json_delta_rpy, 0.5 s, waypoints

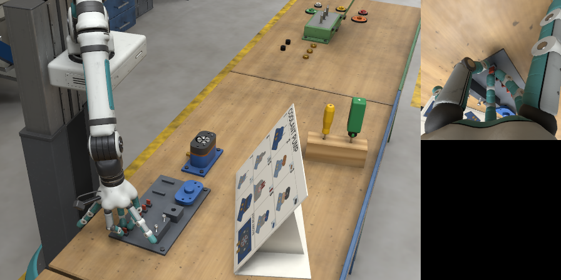R 358 -466 36, 13 -2 -99, 13 99 0, 17, tips 0 -17 147, 111 -36 131, 10 14 147, -10 13 147, -112 -36 130. Base. Camera 853 -1444 1020, -22 81 -55, 96 28 3

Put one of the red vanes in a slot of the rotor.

{"arm": {"position": {"x": 0.1, "y": 0.0, "z": 0.1}, "grip": 0.05, "thumb": {"thumb_x": 0.0, "thumb_y": 6.0, "thumb_z": 0.0}, "index": {"index_x": 2.0, "index_y": -1.0, "index_z": -2.0}, "middle": {"middle_x": -2.3, "middle_y": -2.8, "middle_z": -0.7}, "ring": {"ring_x": 2.3, "ring_y": -2.7, "ring_z": -0.7}, "little": {"little_x": -1.8, "little_y": -0.8, "little_z": -1.9}}, "base": {"forward": -0.1, "left": -0.4, "turn_left": 0.0}}
